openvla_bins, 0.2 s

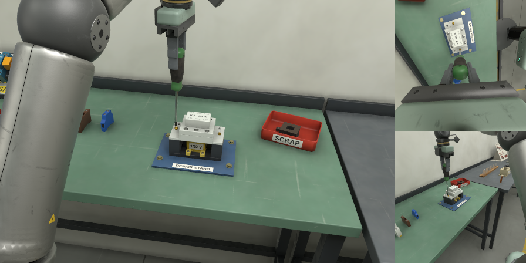R -46 -159 784, -4 84 54, -30 50 -81, 31. Camera 535, 4 -84 -54

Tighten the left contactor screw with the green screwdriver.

129 128 128 131 51 79 52
